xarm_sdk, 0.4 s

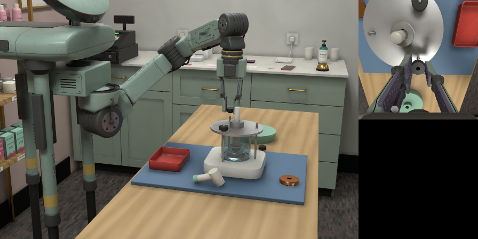R 653 13 191, 0 0 -100, -100 -2 0, 23. Base. Camera 879 -1408 564, -25 93 -28, 96 26 0
arm.set_servo_cartesian([652.7, 13.2, 190.9, -179.9, 0.0, -89.0])
arm.set_gripper_position(163)
base.move(0.0, 0.0, 0.0)

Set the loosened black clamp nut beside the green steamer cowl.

arm.set_servo_cartesian([658.4, 57.0, 196.0, -179.9, 0.2, -134.1])
arm.set_gripper_position(95)
